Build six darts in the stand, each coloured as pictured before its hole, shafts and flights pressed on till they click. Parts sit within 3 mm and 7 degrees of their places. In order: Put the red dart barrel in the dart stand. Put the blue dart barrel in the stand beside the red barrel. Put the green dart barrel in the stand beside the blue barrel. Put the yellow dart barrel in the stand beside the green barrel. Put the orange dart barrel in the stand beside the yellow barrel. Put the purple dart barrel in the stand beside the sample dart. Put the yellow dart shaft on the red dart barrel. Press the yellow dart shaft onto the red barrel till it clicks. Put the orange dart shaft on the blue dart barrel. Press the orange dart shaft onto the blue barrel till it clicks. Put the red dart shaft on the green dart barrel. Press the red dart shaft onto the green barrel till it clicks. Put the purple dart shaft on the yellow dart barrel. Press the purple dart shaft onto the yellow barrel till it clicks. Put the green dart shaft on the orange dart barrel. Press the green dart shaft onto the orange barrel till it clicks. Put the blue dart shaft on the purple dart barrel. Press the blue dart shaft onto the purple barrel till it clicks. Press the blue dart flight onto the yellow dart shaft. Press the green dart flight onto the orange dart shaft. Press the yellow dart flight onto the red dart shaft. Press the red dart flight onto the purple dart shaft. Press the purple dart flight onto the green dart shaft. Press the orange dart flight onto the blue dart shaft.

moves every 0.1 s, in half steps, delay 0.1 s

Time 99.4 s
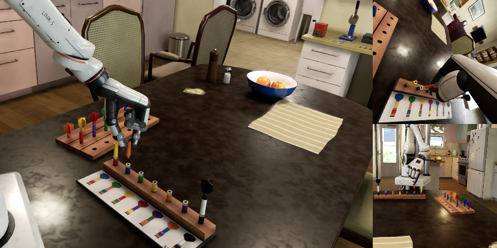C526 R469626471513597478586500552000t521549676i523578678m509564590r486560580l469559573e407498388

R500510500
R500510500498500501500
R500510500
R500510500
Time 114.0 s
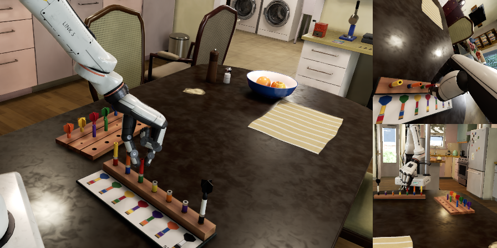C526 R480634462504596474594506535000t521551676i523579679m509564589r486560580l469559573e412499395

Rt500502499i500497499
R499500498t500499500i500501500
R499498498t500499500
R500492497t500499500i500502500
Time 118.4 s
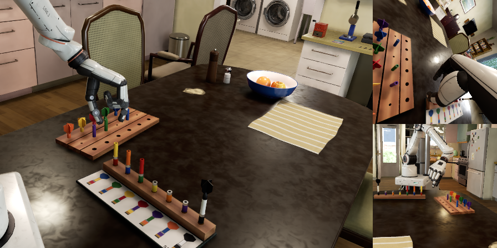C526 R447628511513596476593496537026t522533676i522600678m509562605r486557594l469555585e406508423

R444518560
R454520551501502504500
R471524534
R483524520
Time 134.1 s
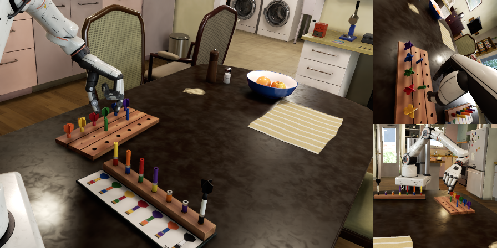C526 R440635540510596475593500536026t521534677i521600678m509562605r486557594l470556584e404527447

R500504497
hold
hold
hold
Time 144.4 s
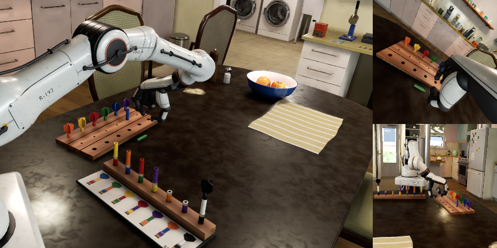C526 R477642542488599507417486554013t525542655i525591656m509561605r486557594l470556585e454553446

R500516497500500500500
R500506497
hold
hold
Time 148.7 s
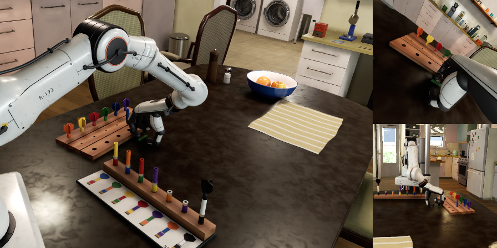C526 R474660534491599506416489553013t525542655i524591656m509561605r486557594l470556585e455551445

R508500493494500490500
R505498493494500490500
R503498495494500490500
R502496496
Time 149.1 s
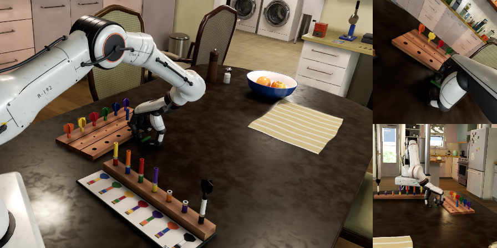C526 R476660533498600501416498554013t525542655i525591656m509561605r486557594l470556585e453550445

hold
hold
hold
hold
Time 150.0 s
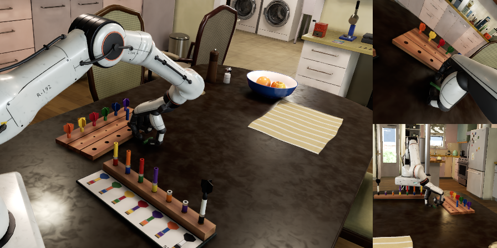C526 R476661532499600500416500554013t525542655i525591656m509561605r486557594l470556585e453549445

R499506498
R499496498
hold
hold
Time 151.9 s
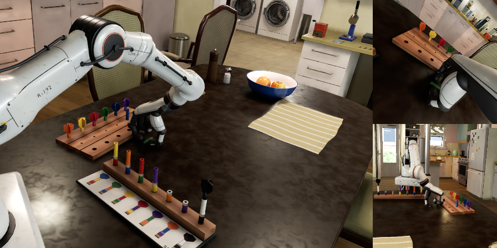C526 R477661532499600500416499554013t525542655i525591657m509561605r486557594l470556585e453549445

R499498498
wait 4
Ri499501500
hold
R499500498
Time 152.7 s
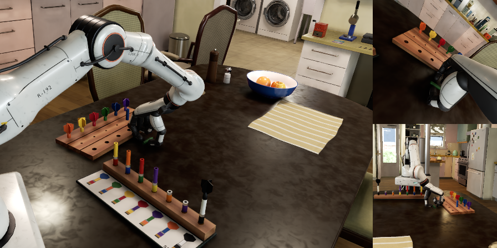C526 R476661532499600500416499554013t525542655i525590656m509561605r486557594l470556585e453550445

R499504498
R500498497i500501500
hold
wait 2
R499498498
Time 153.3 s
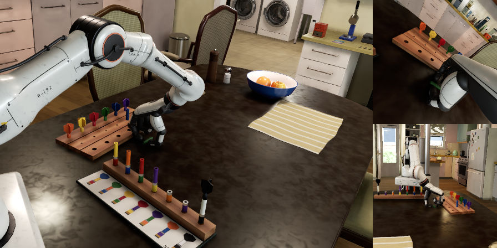C526 R477661532499600500416499554013t525542655i525591656m509561605r486557594l470556585e453550445

hold
Rt500502500i500499500
Rt499505500i500496501
R499496498
Rt500504500i501495500
Ri500494500
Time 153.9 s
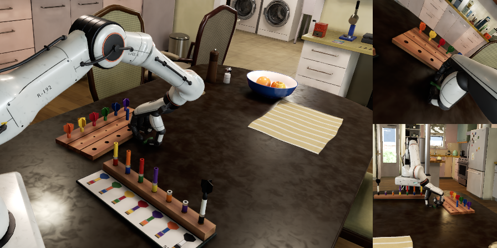C526 R476661533499600500416499554007t524547655i525588657m509561605r486557594l470556585e453550445

Rt500502500i500494500
Rt500502500i500495500
Rt500503500i501494499
Rt500504500i501494499
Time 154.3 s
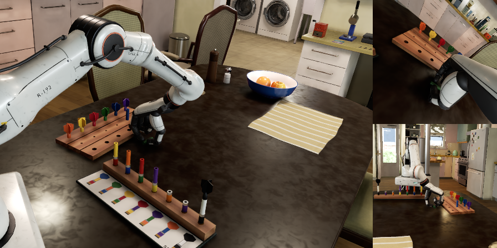C526 R476661533499600500416500554002t524549655i525582657m509561605r486557594l470556585e453549445

Rt500504500i501494500
Rt500499500i500499500
Rt500501498i500498498m500501499r500500499l501500499
Rt500503498i500497497m500500496r500500496l501500496
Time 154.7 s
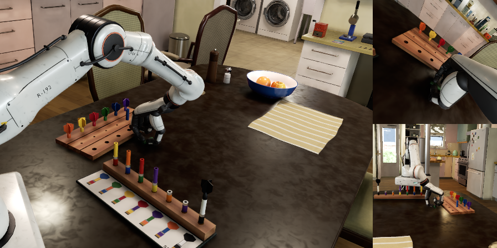C526 R476661533499600500416500554000t524550655i526579658m509561605r486557594l470556585e453549445

Rm500500495
Rt501504499i501496499m500500495r500500496l501501496
Rm500500495r500500496l501501496
Rm500500496r500500496
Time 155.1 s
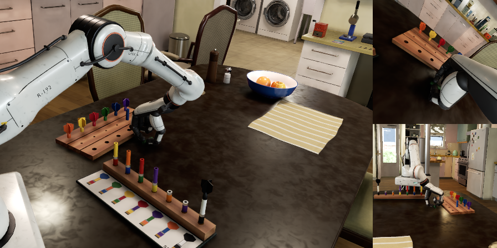C526 R476661533499600500416500554000t524551654i526578657m509562600r486557589l470556580e453549445

Rm500500496r500501496l500501497
Rm500500496r500501496l500501497
hold
Rm500501497r500501497l500501497
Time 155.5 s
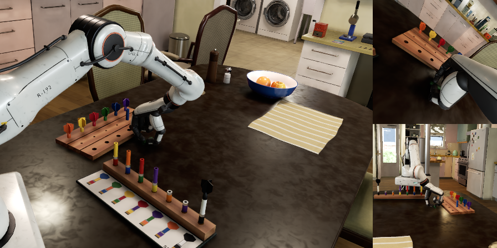C526 R476661533499600500416500554000t524551655i527577657m509562594r486557584l470558576e453549445

hold
Rr499502499
Rt501504498m500501499r499502499
R499494496t501507497i501494497
R499490496m500501498r500502498
R499484498i501493496l500501499
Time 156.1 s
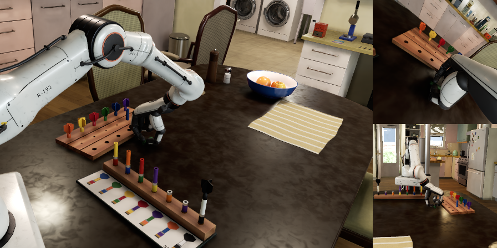C526 R476661532499600500416500554000t524551654i527577657m509563591r486560582l469559574e452549445

R499482498t501507497m500500498
R499478498
R500476497m500500499r499501499
R500478497
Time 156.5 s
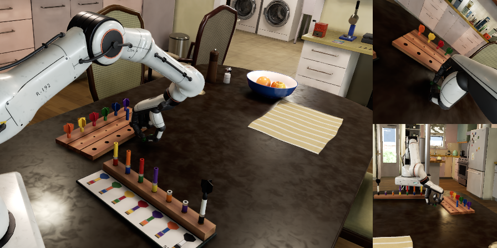C526 R476657532499600500416500554000t524551654i526577657m509564589r486561580l469560573e452547444

R500482497
R499490498
hold
hold
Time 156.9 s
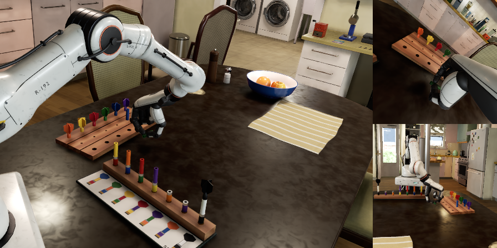C526 R476654532499600500416499554000t524551654i526577657m509564589r485561580l469560573e452546444

hold
R499484498497502500500
R496474498496506501500
R490470501494514505500
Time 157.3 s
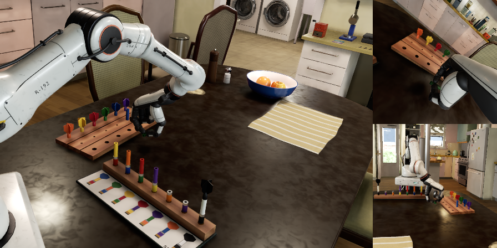C526 R476652533499600499416500555000t524551654i526577657m509564589r485561580l469560573e451545444

R487476501489520509500
R486480502486526512500
R484486503485528513500
R481490503485528516500
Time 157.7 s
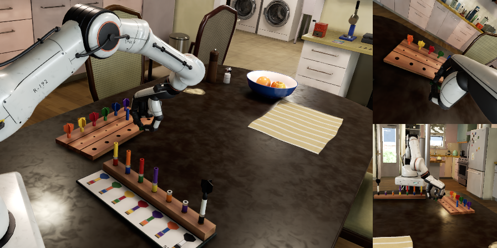C526 R473648533491599491427500568000t524551654i526577657m509564589r485561580l469560573e450544443

R481492503486530518500
R483492502488530516500
R484490500489530518500
R484490500490530516500
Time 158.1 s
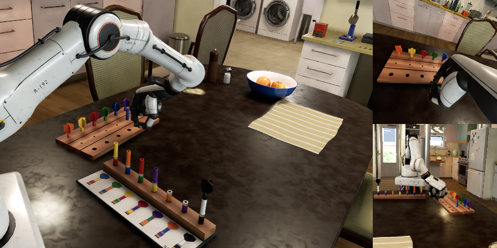C526 R468646534476596483444500583000t524551654i526577657m509564589r485561580l469560573e451544443

R486492499492530518500
R483492499493530519500
R485492498493530519500
R485490498493530519500
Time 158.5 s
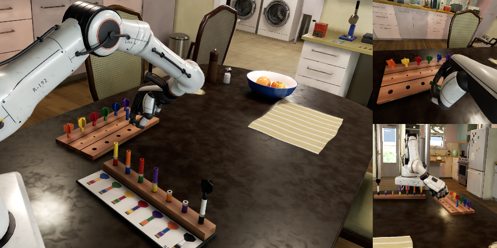C526 R463644534456589485468500595000t524551654i526577657m509564589r485561580l469560573e451541441

R485492498494528521500
R482492497497528521500
R483492496499530520500
R483492496499530520500
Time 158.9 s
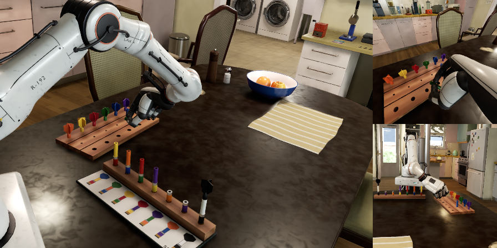C526 R459642534442581492487500599000t524551654i526577657m509564589r485561580l469560573e451538439

R483494496500530521500
R482494495501530523500
R482494495503530521500
R482494495503528521500
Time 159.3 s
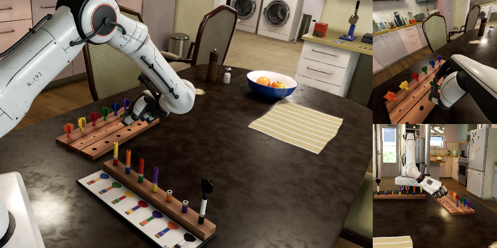C526 R455641535428569510513500599000t524551654i526577657m509564589r485561580l469560573e450533435

R481494493504530520500
R481494493507530520500
R478496493507528520500
R480502496506526519500
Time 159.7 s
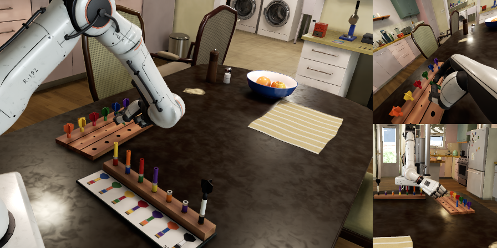C526 R450639535422556529535500594000t524551654i526577657m509564589r485561580l469560573e448529433

R483506496506522516500
R486514496505516512500
R490522495504512507500
R495520497504506505500
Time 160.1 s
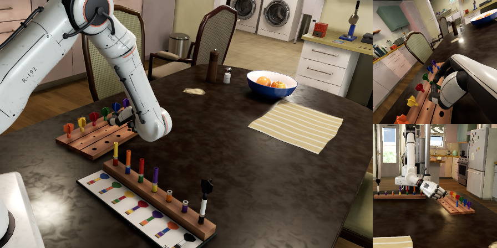C526 R447642535422548541547500589000t524551654i526577657m509564589r485561580l469560573e447529433

R497512497
R499502498500500500500
hold
hold
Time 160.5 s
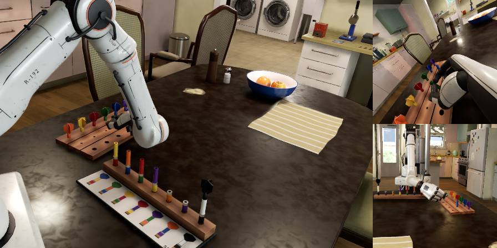C526 R447644535423547543548500588000t524551654i526577657m509564589r485561580l469560573e448531435

hold
R500498497
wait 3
R500500497
R500502494
R500504494503500500500
R500504494
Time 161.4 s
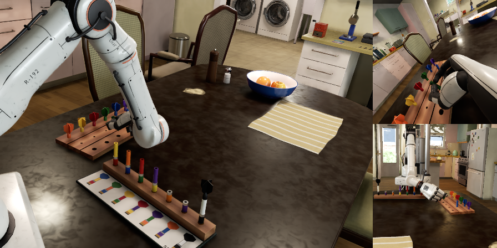C526 R447644535423547542548500588000t524551654i526577657m509564589r485561580l469560573e448531435

R500504497
R499504498
R499504498
R499504498
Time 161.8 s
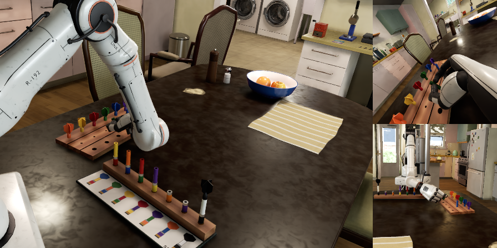C526 R447646535423546543548499588000t524551654i526577657m509564589r485561580l469560573e449533436

R500504497
R500504497
R500504497
R499504498
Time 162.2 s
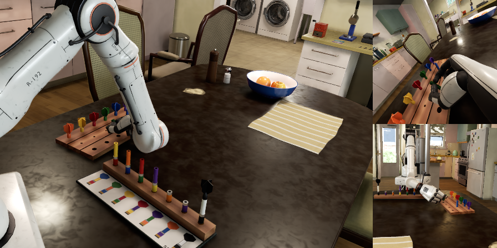C526 R447647535423546543548499588000t524551654i526577657m509564589r485561580l469560573e450534436

R499504498
R499504498
R500502497
hold
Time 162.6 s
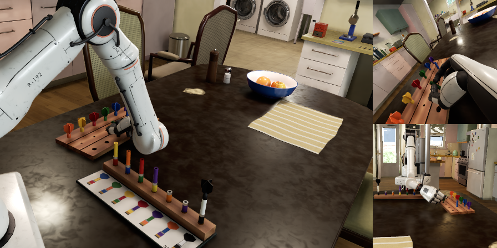C526 R447649535423546543548499588000t524551654i526577657m509564589r485561580l469560573e450535437

hold
hold
R502504496
R506508495
R506506495
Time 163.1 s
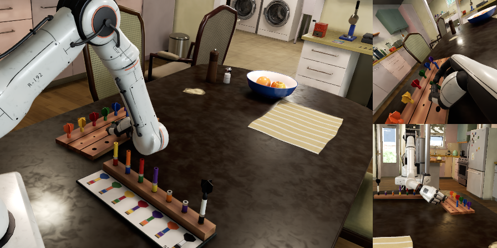C526 R448649535423546543548499588000t524551654i526577657m509564589r485561580l469560573e450535437

hold
Rt502507497r500500499
R500498497
hold
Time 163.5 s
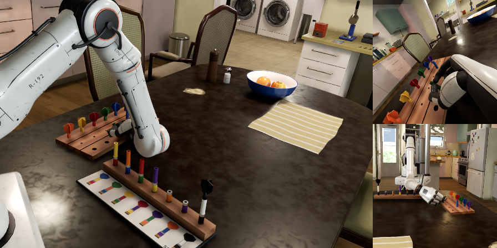C526 R448650534423546543548499588000t524551654i526577657m509564589r485561580l469560573e451536437

R502500496
hold
hold
R502498499
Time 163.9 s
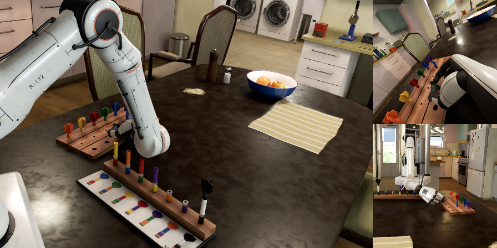C526 R449651534422546543548499588000t525551655i526577657m509564589r485561580l469560573e451536437

hold
hold
hold
R500498497t501504499i501496498
Rt499500500i500499500
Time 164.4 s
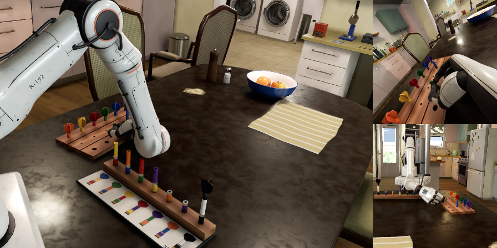C526 R449651534422546543548499588000t525551655i526577657m509564589r485561580l469560573e452536437

Rt500499500i500501500
Rt500498500i500502500
Rt501498500i500503500
Rt500497500i499503500
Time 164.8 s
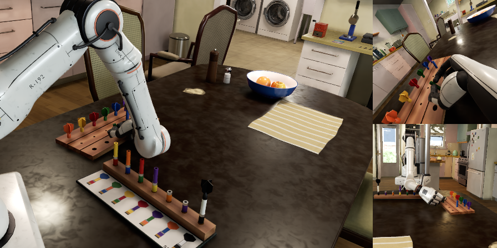C526 R449651534423546543548499588000t525550655i526578657m509564589r485561580l469560573e452536437

Rt500492500i499510500m500499506r500497504l501497503
Rt499491500i498512500m500499508r501496505l500498504
Rt500494500m500499508r500497509l501497508
Rm500500509r500499506l500500505
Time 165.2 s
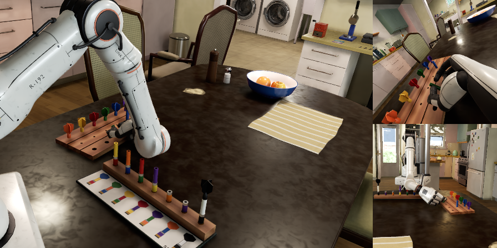C526 R449651534423546543548499588011t525543655i525588657m509563594r486558583l469557575e452536437

Rm500500508l501500503
Rm500499506r500500503l501500502
Rt499500500m500500503r500500503l501500502
Rm500500502r500500503l500500502
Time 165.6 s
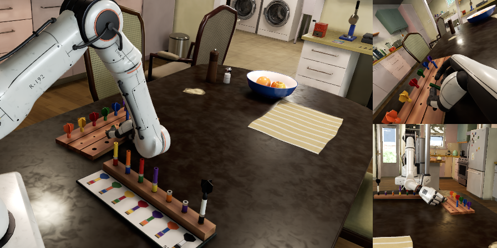C526 R449651534423546543548499588016t525540655i524593657m509562604r486557589l469557580e452536437

Rr500500503l500500502
hold
Rl501499502
Rr500500501
hold
R502496496
R506492495
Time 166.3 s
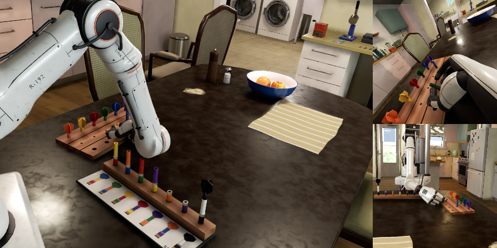C526 R449651534423546543548499588016t524540655i524593657m509562605r486557594l470556584e452536437

R512484489
R519474486
R522464486
R516456488
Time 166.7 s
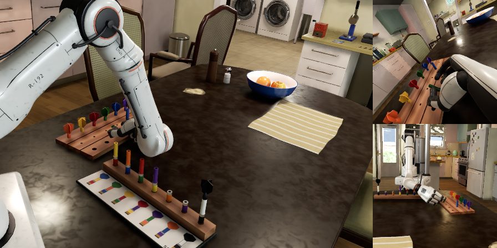C526 R452647532423546543548499588016t524540655i524593657m509562605r486557594l470556584e452533433

R511458491
R508464493
R503476497500500500500
hold
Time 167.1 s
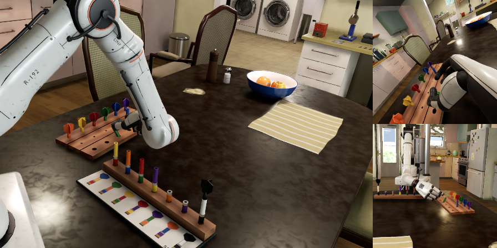C526 R455639531423547543549499587016t524540655i524593657m509562605r486557594l470556584e450528430

hold
R500498497
hold
hold
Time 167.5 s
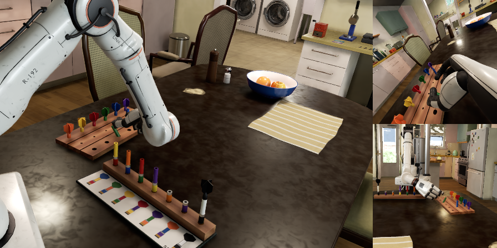C526 R455639531423547543548499587016t524540655i524593657m509562605r486557594l470556584e450528430

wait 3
Rt500499501i499502502
Rt501491511i498513513
Rt500471521i497534521
Rt501453519i496546516
Rt499457509i500539505
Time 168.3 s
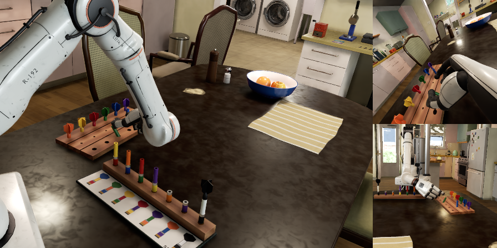C526 R455639531423547543548499588047t524522672i521618676m509562606r486557594l470556584e450528430

Rt497474500
Rt497488498i502508498
hold
hold
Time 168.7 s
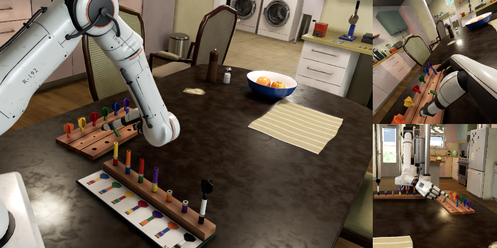C526 R455639531423547543548499588097t522487676i522647677m509562606r486557594l470556584e450528430

hold
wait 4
R499490498499500496500t500510501i500487502
R497482500495498491500t500516501i500482502
R493480501492498485500t500515501i500483501
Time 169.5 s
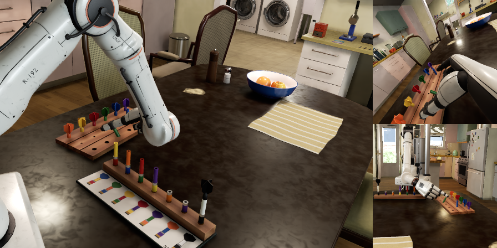C526 R455638531423548543548499587097t522486676i522646677m509562606r486557594l470556584e450528430

R490486501489496478500t500512500i500487500
R487490503486496472500t500513500i500488500
R486492505485496471500t500514500i500487500
R486492505485494468500t500513500i500487500
